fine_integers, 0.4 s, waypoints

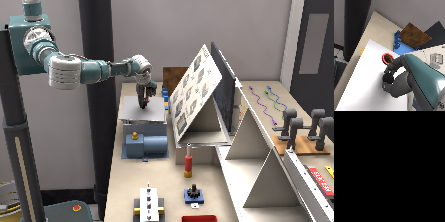R 425 -272 140, -5 0 -100, 53 85 -3, 22, tips 16 29 124, 24 65 125, 6 68 125, -10 43 56, -22 42 51. Base. Camera 34 -1658 810, 30 84 -44, 94 -34 1
42478,-27243,14007,-8593,-29705,242,2246,1605,2886,12379,2434,6477,12509,612,6788,12478,-1044,4310,5571,-2194,4157,5120,0,0,0

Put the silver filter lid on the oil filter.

42682,-26884,13725,-8588,-29703,-260,817,1949,5409,11467,2154,4958,12002,592,5638,12039,-975,4255,5620,-2121,4073,5192,-3,3,5
